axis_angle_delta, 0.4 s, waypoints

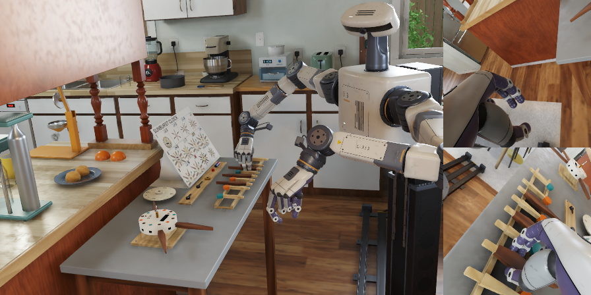R 295 -614 828, -1 -1 -100, 56 83 -1, 20, tips 15 29 124, 24 64 126, 6 65 125, -10 40 63, -21 39 57. L 502 271 1018, 0 0 -100, -100 -1 0, 32, tips 15 -24 124, 24 -70 125, 6 -70 125, -10 -40 66, -21 -39 59. Base. Camera 971 1362 1593, -26 -92 -30, -95 29 -8

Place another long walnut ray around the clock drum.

right position: 0.1 0.1 4.7; rotation: 0.58 -0.19 -0.79 0.3; gripper: 0.5; thumb: 0.2 1.9 -0.6; index: -0.1 -1.1 -0.3; middle: -0.1 -0.9 -0.3; ring: 0.0 0.0 -0.5; little: 0.1 0.0 -0.3
left position: 0.0 0.0 0.0; gripper: 3.2; thumb: 0.0 0.0 0.0; index: 0.0 0.1 0.0; middle: 0.0 0.1 0.0; ring: 0.0 0.0 0.0; little: -0.1 0.0 0.0
